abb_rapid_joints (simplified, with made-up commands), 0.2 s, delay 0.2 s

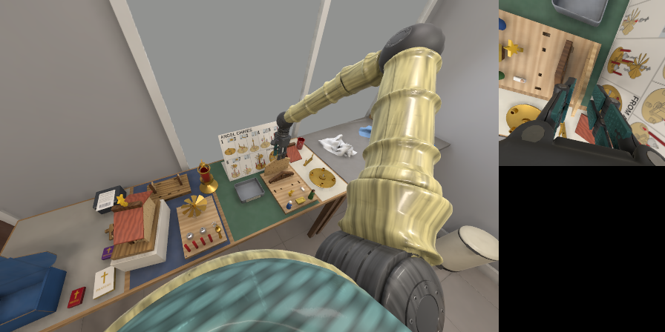R joints 133 50 5 98 -59 -43 -72, 677 -573 154, -1 0 -100, 100 -9 -1, 32. Torso joints 793. Base. Camera 121 -42 825, 60 -35 -72, -50 -86 0
MoveAbsJ [133.2,50.2,4.8,97.5,-59.3,-43.1,-71.7], v10, fine, tool0;
g_MoveTo 31.6;
Set_torso [793.1];
Set_base [0.0,0.0,0.0];

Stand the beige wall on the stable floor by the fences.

MoveAbsJ [128.1,49.4,5.6,96.1,-59.7,-39.1,-71.1], v150, fine, tool0;
Set_base [-0.1,0.0,0.0];
